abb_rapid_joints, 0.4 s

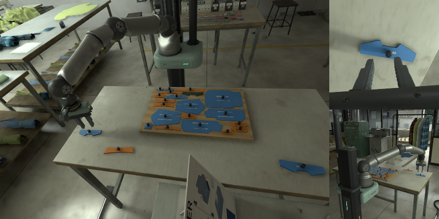R joints 32 68 20 43 -19 71 -37, 688 -301 56, 0 0 -100, 33 -95 -1, 33. Torso joints 523. Base. Camera 1104 217 616, -68 -21 -71, -17 98 -12
MoveAbsJ [31.9,67.9,19.6,43.4,-19.0,71.3,-36.8], vmax, fine, tool0;
g_MoveTo 33.4;
Set_torso [522.7];
Set_base [0.0,0.0,0.0];

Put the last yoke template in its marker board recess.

MoveAbsJ [31.3,70.2,19.4,39.2,-19.2,72.5,-37.6], vmax, fine, tool0;
Set_base [0.0,0.2,0.0];
